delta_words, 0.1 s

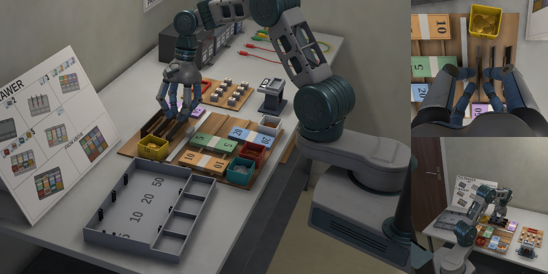R -42 834 1458, -9 97 -22, -39 17 91, 29, tips 0 -24 157, 24 0 158, 0 24 158, -24 0 158. Camera 909, 2 53 85, 100 -4 0

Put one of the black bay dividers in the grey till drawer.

R down 20 tipaway 0t500500501i500500500m500500500r500500500
